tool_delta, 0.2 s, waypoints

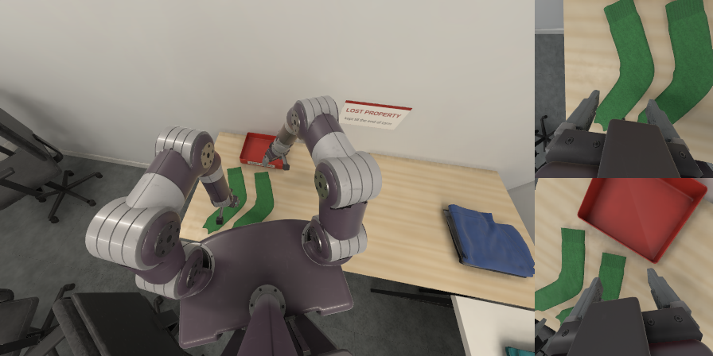R 25 737 504, -20 96 20, 86 7 51, 80. L -184 769 305, -12 94 32, 94 22 -28, 84. Base. Camera 1660, 0 88 48, 100 0 0

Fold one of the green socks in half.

R499484517505496468501 L478517507499491472501 B500501501
